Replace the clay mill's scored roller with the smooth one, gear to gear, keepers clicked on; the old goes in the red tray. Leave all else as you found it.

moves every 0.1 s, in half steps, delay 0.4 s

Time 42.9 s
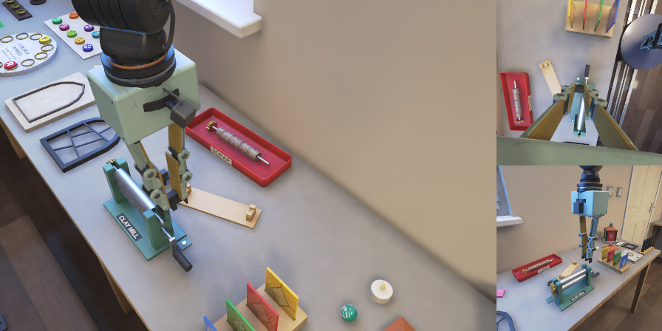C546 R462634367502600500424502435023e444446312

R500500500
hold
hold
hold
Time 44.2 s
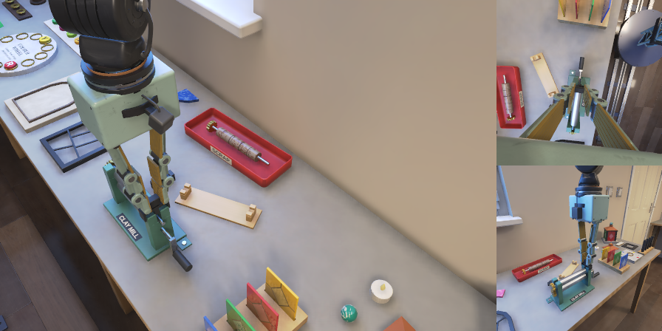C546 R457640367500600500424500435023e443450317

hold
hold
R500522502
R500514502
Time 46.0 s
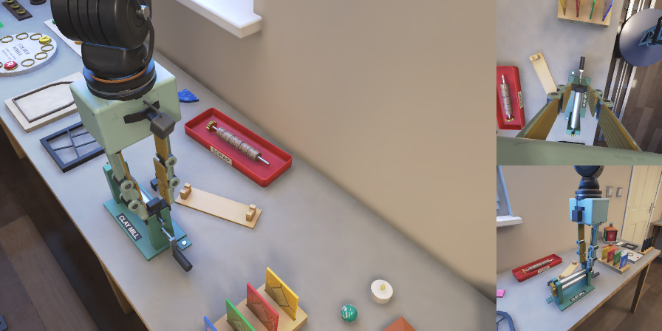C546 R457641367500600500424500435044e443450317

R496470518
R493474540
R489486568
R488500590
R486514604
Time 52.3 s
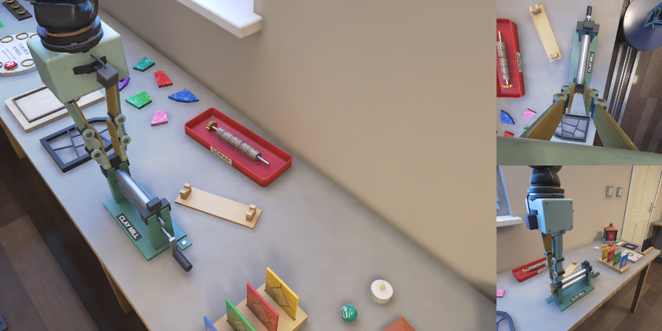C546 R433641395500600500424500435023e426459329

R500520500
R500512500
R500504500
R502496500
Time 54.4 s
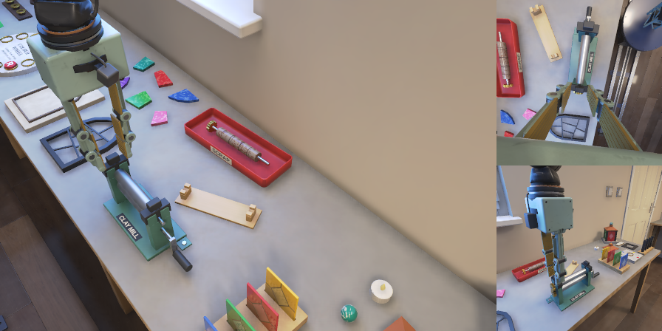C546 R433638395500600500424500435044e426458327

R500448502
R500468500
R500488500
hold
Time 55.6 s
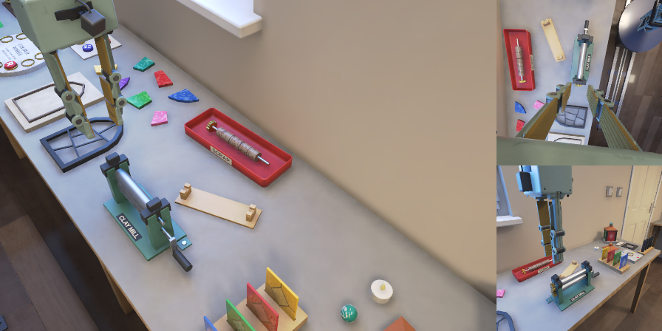C546 R433620395500600500424500435044e425447317

hold
hold
hold
hold
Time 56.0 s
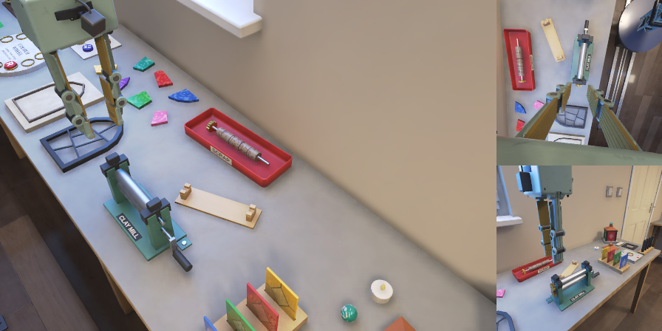C546 R433620395500600500424500435044e425447317

done
